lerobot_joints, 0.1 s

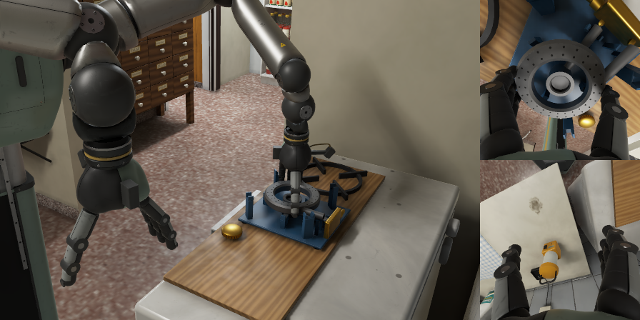R joints 122 0 -118 79 -69 37 77, 564 18 1117, 0 0 -100, 0 100 0, 126, tips 0 -75 145, 23 74 147, 0 74 147, -23 74 147. L joints -29 113 -6 100 -51 13 -113, 400 580 929, -1 3 -100, 73 -68 -2, 126, tips 0 76 144, 23 -70 146, 0 -76 145, -23 -71 146. Torso joints 788. Base. Camera 1086 -236 1542, -66 61 -44, 67 74 2
{"right_j1.pos": 122.3, "right_j2.pos": 0.4, "right_j3.pos": -118.3, "right_j4.pos": 78.8, "right_j5.pos": -69.0, "right_j6.pos": 36.9, "right_j7.pos": 77.1, "right_grip.pos": 100, "right_thumb_x.pos": 0.0, "right_thumb_y.pos": -75.3, "right_thumb_z.pos": 145.1, "right_index_x.pos": 23.0, "right_index_y.pos": 73.6, "right_index_z.pos": 146.7, "right_middle_x.pos": 0.0, "right_middle_y.pos": 73.6, "right_middle_z.pos": 146.7, "right_ring_x.pos": -23.0, "right_ring_y.pos": 73.6, "right_ring_z.pos": 146.7, "left_j1.pos": -29.4, "left_j2.pos": 113.5, "left_j3.pos": -5.6, "left_j4.pos": 99.6, "left_j5.pos": -51.4, "left_j6.pos": 12.9, "left_j7.pos": -113.2, "left_grip.pos": 100, "left_thumb_x.pos": 0.0, "left_thumb_y.pos": 76.5, "left_thumb_z.pos": 144.2, "left_index_x.pos": 23.0, "left_index_y.pos": -70.5, "left_index_z.pos": 146.0, "left_middle_x.pos": 0.0, "left_middle_y.pos": -75.6, "left_middle_z.pos": 145.2, "left_ring_x.pos": -23.0, "left_ring_y.pos": -71.2, "left_ring_z.pos": 145.9, "t1.pos": 787.8, "forward.pos": 0.0, "left.pos": 0.0, "turn_left.pos": 0.0}

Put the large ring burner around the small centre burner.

{"right_j1.pos": 122.3, "right_j2.pos": 0.6, "right_j3.pos": -118.3, "right_j4.pos": 79.0, "right_j5.pos": -68.9, "right_j6.pos": 36.8, "right_j7.pos": 77.2, "right_grip.pos": 100, "right_thumb_x.pos": 0.0, "right_thumb_y.pos": -75.3, "right_thumb_z.pos": 145.1, "right_index_x.pos": 23.0, "right_index_y.pos": 73.6, "right_index_z.pos": 146.8, "right_middle_x.pos": 0.0, "right_middle_y.pos": 73.6, "right_middle_z.pos": 146.8, "right_ring_x.pos": -23.0, "right_ring_y.pos": 73.6, "right_ring_z.pos": 146.8, "left_j1.pos": -29.8, "left_j2.pos": 113.3, "left_j3.pos": -5.4, "left_j4.pos": 99.6, "left_j5.pos": -51.1, "left_j6.pos": 12.6, "left_j7.pos": -113.2, "left_grip.pos": 95, "left_thumb_x.pos": 0.0, "left_thumb_y.pos": 47.2, "left_thumb_z.pos": 151.9, "left_index_x.pos": 23.0, "left_index_y.pos": -49.5, "left_index_z.pos": 150.0, "left_middle_x.pos": 0.0, "left_middle_y.pos": -69.6, "left_middle_z.pos": 147.2, "left_ring_x.pos": -23.0, "left_ring_y.pos": -52.2, "left_ring_z.pos": 149.9, "t1.pos": 788.0, "forward.pos": 0.2, "left.pos": -0.1, "turn_left.pos": 0.0}
